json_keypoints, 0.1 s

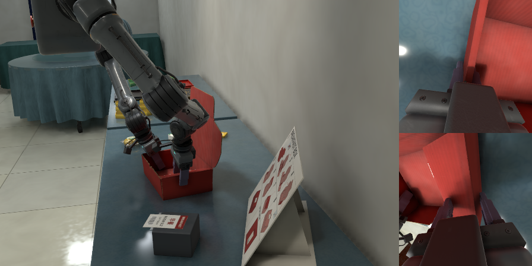R 320 -59 852, -2 31 -95, 5 -95 -31, 58. L 302 193 806, 39 2 -92, 5 -100 0, 13. Base. Camera -51 -1519 1479, 28 91 -30, 95 -31 -4
{"right": {"points": [321.7, -96.6, 966.3, 318.0, -21.8, 864.6, 321.7, -96.1, 840.0]}, "left": {"points": [254.8, 190.1, 916.7, 303.0, 176.3, 806.4, 301.3, 209.5, 806.5]}, "base": [0.0, 0.0, 0.000]}

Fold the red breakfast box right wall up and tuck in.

{"right": {"points": [316.7, -78.2, 955.1, 314.0, -19.8, 843.3, 317.8, -96.9, 830.3]}, "left": {"points": [253.9, 189.6, 906.5, 305.4, 181.3, 797.7, 303.8, 205.2, 797.8]}, "base": [0.0, -0.1, 0.000]}
